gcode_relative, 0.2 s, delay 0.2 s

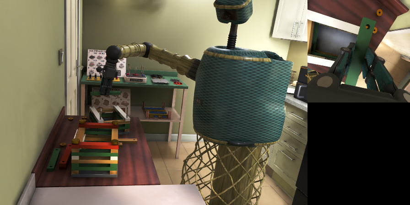R 614 -383 204, 18 -6 -98, 2 -100 6, 28. Base. Camera 990 1166 626, -40 -87 -29, -92 39 9

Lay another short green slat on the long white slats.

G91 G1 X0.0 Y-5.1 Z-9.0 A0.0 B0.0 C0.0 S0.0
